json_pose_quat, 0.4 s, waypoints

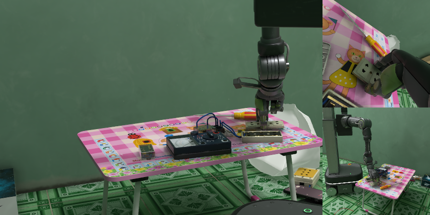R 283 -511 316, 0 0 -100, 35 -94 0, 46, tips 17 18 113, 26 80 114, 7 80 114, -12 48 55, -26 45 51. Camera -175 918 766, 47 -85 -26, -88 -47 -5
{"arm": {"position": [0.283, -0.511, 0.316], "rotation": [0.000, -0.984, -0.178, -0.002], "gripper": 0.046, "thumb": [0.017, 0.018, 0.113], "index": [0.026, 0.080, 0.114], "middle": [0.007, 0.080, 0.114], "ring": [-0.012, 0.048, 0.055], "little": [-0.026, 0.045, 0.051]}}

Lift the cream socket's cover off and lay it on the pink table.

{"arm": {"position": [0.283, -0.511, 0.307], "rotation": [0.001, -0.984, -0.178, -0.007], "gripper": 0.031, "thumb": [0.018, 0.030, 0.111], "index": [0.025, 0.078, 0.114], "middle": [0.007, 0.074, 0.113]}}
